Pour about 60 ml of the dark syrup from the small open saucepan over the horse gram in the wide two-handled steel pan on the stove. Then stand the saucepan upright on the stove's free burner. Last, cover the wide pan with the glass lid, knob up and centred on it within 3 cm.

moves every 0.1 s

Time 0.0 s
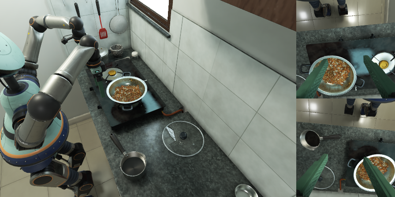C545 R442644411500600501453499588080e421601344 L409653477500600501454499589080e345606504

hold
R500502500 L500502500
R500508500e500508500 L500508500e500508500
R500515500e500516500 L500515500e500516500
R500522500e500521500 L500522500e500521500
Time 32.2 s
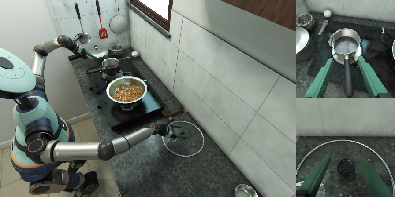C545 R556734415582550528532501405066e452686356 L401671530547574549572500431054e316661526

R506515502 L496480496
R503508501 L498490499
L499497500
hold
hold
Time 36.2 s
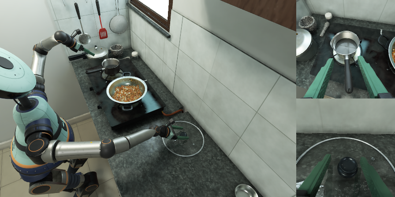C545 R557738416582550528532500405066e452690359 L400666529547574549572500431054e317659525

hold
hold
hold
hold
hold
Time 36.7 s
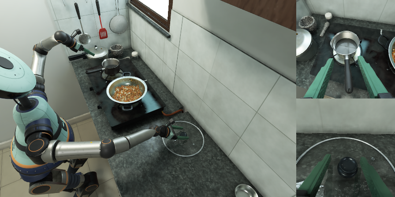C545 R557738416582550528532500405066e452690359 L400666529547574549572500431054e317659525

hold
hold
hold
hold
hold
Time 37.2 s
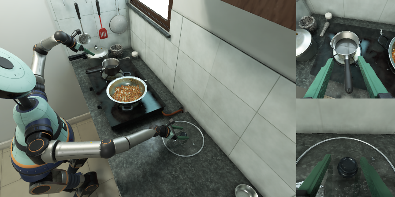C545 R557738416582550528532500405066e452690359 L400666529547574549572500431054e317659525

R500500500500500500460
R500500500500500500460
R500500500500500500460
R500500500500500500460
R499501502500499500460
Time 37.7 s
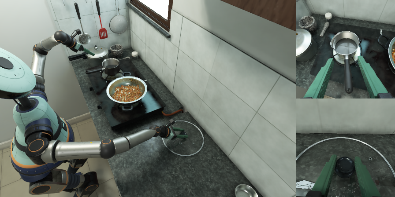C545 R557738416582550528532500405040e452690359 L400666528547574549572500431054e317659525

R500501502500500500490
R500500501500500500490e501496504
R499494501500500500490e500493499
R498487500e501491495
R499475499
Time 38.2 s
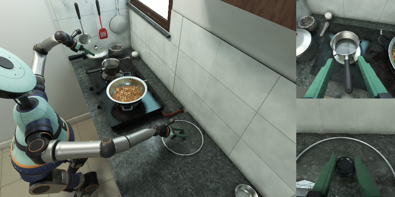C545 R557737416582550528532500405039e452687359 L401666529547574549572500431054e317659525

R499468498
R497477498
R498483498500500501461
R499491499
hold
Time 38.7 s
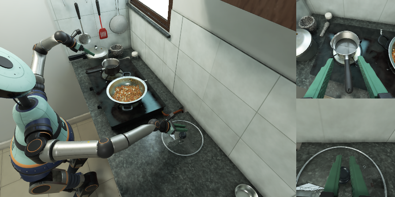C545 R556725415582550528532501405012e452681355 L400666529547574549572500431054e316658525

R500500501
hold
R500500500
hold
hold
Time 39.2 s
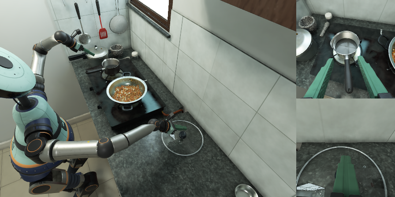C545 R556725416582550528532501405000e452681355 L400666529547574549572500431054e316658525

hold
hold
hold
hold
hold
